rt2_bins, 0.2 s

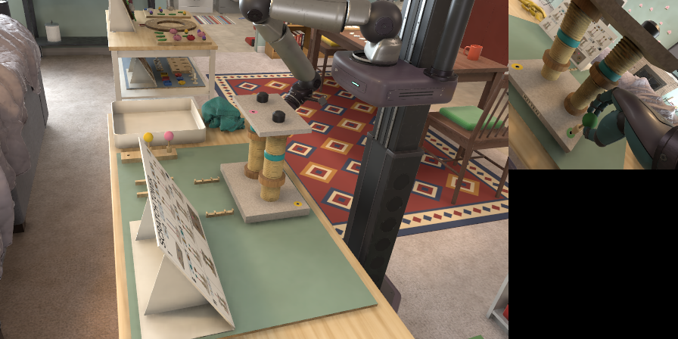R 295 -123 129, 20 8 -98, 92 34 21, 27, tips 15 26 125, 24 67 125, 6 67 125, -10 43 56, -22 42 51. Base. Camera 795 1062 773, -30 -81 -51, -95 31 8

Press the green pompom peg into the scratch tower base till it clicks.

0 128 128 126 128 128 128 223 128 128 128 128 128 128 128 128 128 128 128 128 128 128 128 128 128 128
